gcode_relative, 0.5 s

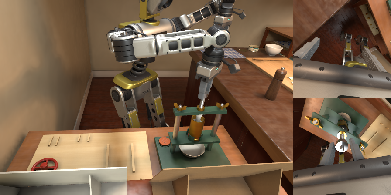R 503 -187 332, 0 0 -100, 9 -100 0, 37. L 318 256 411, 0 0 -100, 0 -100 0, 110. Base. Camera 775 -802 703, -57 63 -54, 72 69 5

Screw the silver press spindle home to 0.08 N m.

T1 G91 G1 X-0.1 Y-0.3 Z-0.1 A0.2 B0.0 C24.9 S37.1
